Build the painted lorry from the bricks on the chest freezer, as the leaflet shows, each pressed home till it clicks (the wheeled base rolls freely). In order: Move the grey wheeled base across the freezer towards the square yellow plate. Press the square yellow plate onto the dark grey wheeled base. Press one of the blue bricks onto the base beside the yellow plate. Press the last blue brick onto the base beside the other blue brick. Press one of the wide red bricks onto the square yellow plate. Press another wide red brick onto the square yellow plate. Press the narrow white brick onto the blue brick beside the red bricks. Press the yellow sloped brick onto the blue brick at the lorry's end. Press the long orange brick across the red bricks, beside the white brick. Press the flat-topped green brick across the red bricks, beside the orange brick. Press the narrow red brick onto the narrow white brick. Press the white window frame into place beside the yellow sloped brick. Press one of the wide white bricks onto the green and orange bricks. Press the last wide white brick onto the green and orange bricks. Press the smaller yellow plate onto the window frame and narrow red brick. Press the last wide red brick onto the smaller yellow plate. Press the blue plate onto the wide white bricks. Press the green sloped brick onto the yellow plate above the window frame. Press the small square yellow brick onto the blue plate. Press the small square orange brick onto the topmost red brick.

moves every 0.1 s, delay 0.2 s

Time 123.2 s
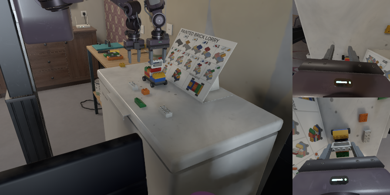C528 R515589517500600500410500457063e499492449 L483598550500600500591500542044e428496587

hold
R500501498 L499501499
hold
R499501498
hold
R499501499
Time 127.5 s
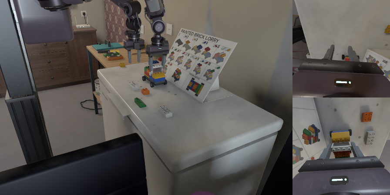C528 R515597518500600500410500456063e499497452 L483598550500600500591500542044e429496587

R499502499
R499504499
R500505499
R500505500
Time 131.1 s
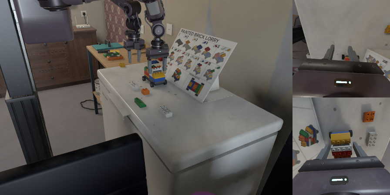C528 R515601518500600500410500457076e499499452 L483598550500600500591500542044e429496587

R499475493500497500500 L498512481
R500482485500492500500 L498517469
R501491471500484500500 L498518454e522512477
R502498457500476500500 L497516444e525512471
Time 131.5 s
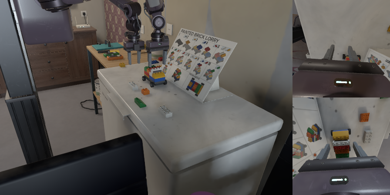C528 R515591517500600500411501455076e499493449 L483601546500600500591500542044e430498585

R502501446500470500500 L497511439e526510466
R502502439500466500500 L497507441
R502506436500463500500 L497508451
R502512437499463500500e494506447 L497510464
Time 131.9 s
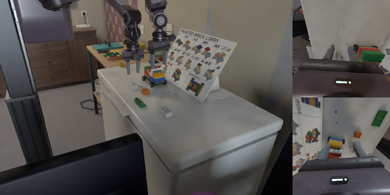C528 R516588500500600500431501428076e500487434 L483607524500600500591500542044e441504573

R502520438499463500500e492522444 L498508479
R502528439499463500500e489529447 L499505491
R502533440500463500500e484530450 L499502498
R501533442500465500500e481528457
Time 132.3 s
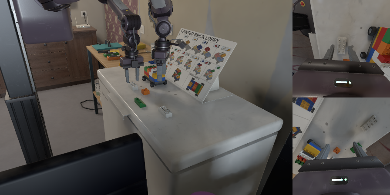C528 R518593472500600501479501402076e498490409 L482610507500600500591500542044e447508562

R501529451499471499500e482522466
R501523463500478499500e486515477
R500514478500486500500
R500507490500493500500
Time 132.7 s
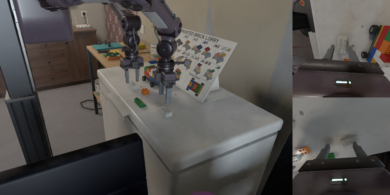C528 R519607447500600500529500404076e490502389 L482611506500600500591500542044e447509561

hold
hold
hold
hold
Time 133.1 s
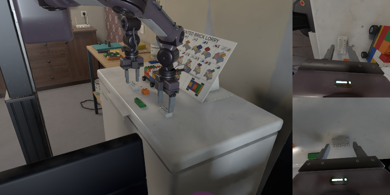C528 R520611441500600500542501409076e488504386 L482611506500600500591500542044e447509562

hold
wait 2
R498500502 L498501501
hold
hold
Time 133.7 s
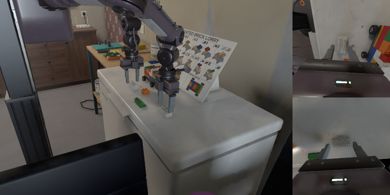C528 R520611441500600500542501409076e488504386 L482611506500600500591500542044e447509561

hold
L499504501
L500508501
L500511501500499500500
L500512501
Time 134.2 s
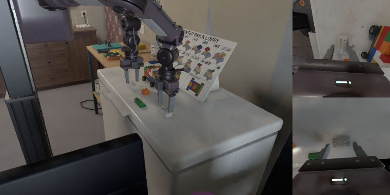C528 R519611441500600500542501409076e488504386 L482611506500600500591500542044e447509562

L499511500
L499509500500500499475
L499507500
hold
